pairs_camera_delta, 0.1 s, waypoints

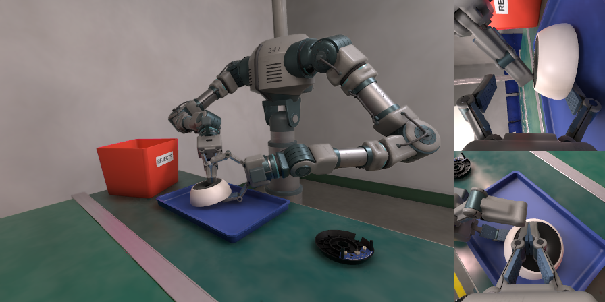R -41 67 630, 9 73 -67, -100 8 -5, 0. L -28 77 625, -96 24 11, 26 95 17, 96. Camera 264, -6 -98 -19

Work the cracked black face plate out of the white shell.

R: position x=+2 y=-4 z=+17 rotation rx=+0.1 ry=+0.0 rz=+0.0 | L: position x=+1 y=+3 z=+2 rotation rx=+0.0 ry=+0.4 rz=-0.6
